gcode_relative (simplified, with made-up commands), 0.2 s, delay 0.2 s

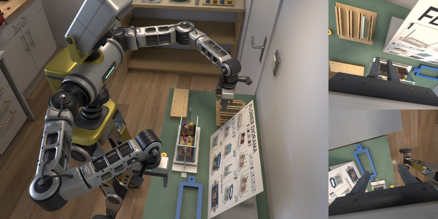R 378 -299 234, 0 0 -100, -99 -14 0, 78. L 554 157 208, 0 0 -100, 17 -99 0, 20. Base. Camera 581 -750 1065, -23 67 -71, 95 30 -2

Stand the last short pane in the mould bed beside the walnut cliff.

T2 G91 G1 X18.0 Y30.8 Z-20.1
